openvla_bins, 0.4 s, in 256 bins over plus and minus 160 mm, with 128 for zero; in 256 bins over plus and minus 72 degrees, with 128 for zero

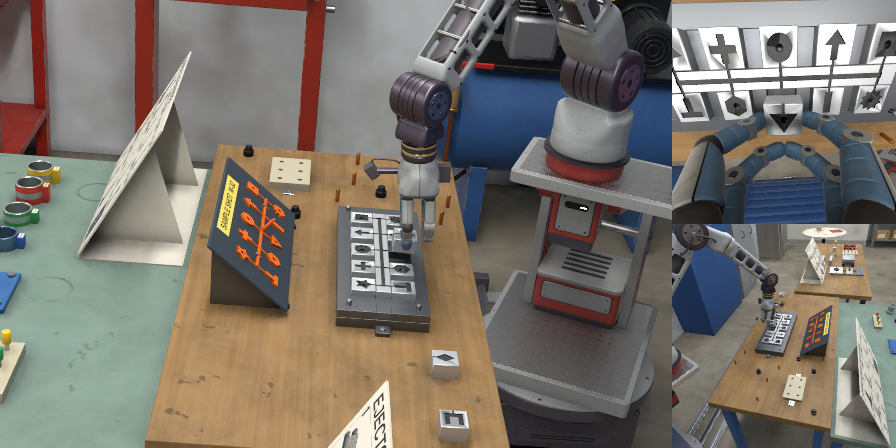R 138 18 1923, 1 87 49, 2 -49 87, 34, tips 18 -25 146, 18 25 146, -18 6 141, -18 -6 141. Base. Camera 967, 8 -88 -46

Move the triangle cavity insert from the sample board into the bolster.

127 131 129 128 128 128 38 128 128 128 128 128 128 128 128 128 128 128 128 128 128 128
